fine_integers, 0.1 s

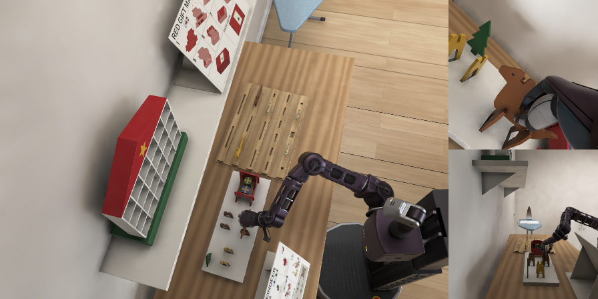R 612 -90 104, 12 -4 -99, 96 -26 12, 1, tips 12 32 104, 17 46 106, 3 46 106, -10 58 103, -23 59 92. Base. Camera 577 332 1794, 7 -42 -90, -100 1 -8
61235,-8993,10377,24187,18422,1077,123,1219,3199,10411,1721,4602,10580,348,4562,10557,-1046,5799,10256,-2328,5925,9153,0,0,0

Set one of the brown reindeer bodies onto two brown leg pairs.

61157,-8970,9893,24182,18427,1075,0,1245,4469,9920,1695,3982,10351,383,3964,10283,-1044,5852,10259,-2315,5985,9177,2,3,0
